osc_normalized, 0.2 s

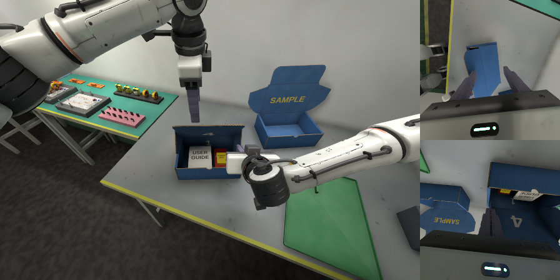R 496 -109 145, 82 1 -58, 1 100 2, 2. L 540 40 287, 14 1 -99, 99 3 14, 80. Base. Head 0 47. Camera 150 -2 562, 68 0 -73, -1 -100 0

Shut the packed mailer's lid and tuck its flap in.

[0.000, 0.000, 0.000, 0.000, 0.000, 0.000, 1.00, -0.108, -0.003, -0.113, 0.000, 0.000, 0.000, -0.25, 0.000, 0.000, 0.000, 0.000, 0.000]
